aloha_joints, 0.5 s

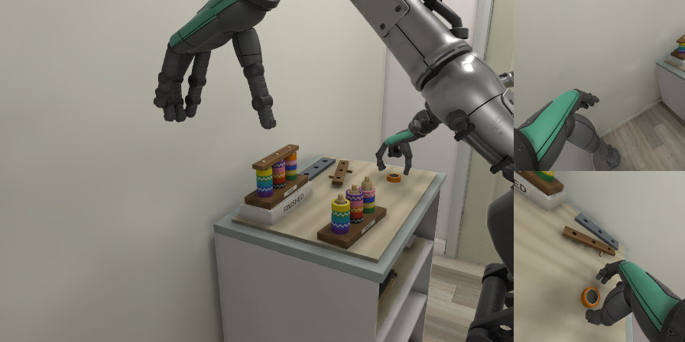R joints 64 92 -85 112 50 -35 49, 445 -433 51, 1 -1 -100, 99 -12 1, 61, tips 15 8 125, 24 86 126, 7 84 126, -10 40 66, -22 39 60. L joints 13 87 34 108 89 -95 16, 405 437 422, 0 0 -100, -100 0 0, 96, tips 15 12 123, 21 -106 124, 4 -106 125, -13 -107 122, -28 -104 102. Torso joints 276. Base. Camera 105 811 532, 53 -77 -36, -83 -55 -5
[0.224, 1.516, 0.594, 1.880, 1.551, -1.659, 0.280, 1.00, 0.015, 0.012, 0.123, 0.021, -0.106, 0.124, 0.004, -0.106, 0.125, -0.013, -0.107, 0.122, -0.028, -0.104, 0.102, 1.111, 1.610, -1.483, 1.947, 0.876, -0.613, 0.851, 0.64, 0.015, 0.008, 0.125, 0.024, 0.086, 0.126, 0.007, 0.084, 0.126, -0.010, 0.040, 0.066, -0.022, 0.039, 0.060, 0.276, 0.000, 0.000, 0.000]

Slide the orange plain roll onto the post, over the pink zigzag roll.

[0.224, 1.516, 0.594, 1.880, 1.551, -1.659, 0.280, 1.00, 0.015, 0.012, 0.123, 0.021, -0.106, 0.124, 0.004, -0.106, 0.125, -0.013, -0.107, 0.122, -0.028, -0.104, 0.102, 1.078, 1.571, -1.505, 1.903, 0.823, -0.573, 0.896, 0.48, 0.015, 0.016, 0.125, 0.024, 0.079, 0.126, 0.007, 0.073, 0.126, -0.010, 0.040, 0.066, -0.021, 0.039, 0.060, 0.276, 0.000, 0.000, 0.000]
